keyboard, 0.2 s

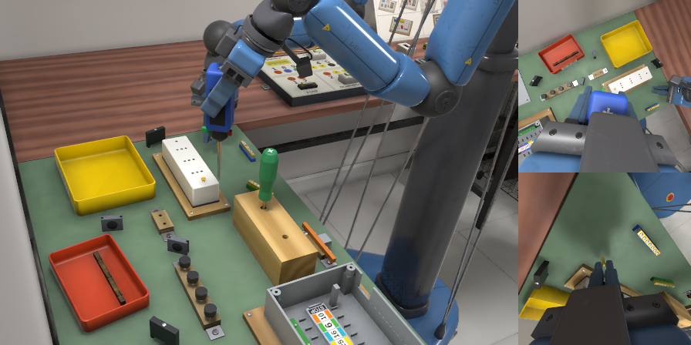R -60 641 1052, -5 97 -22, 98 0 -21, 8. L -42 413 796, -50 87 7, 15 0 99, 46. Base. Camera 684, 4 57 82, 100 -8 0

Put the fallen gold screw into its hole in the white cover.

R> a8 r10 s6 k8 j2 x8 L> x10
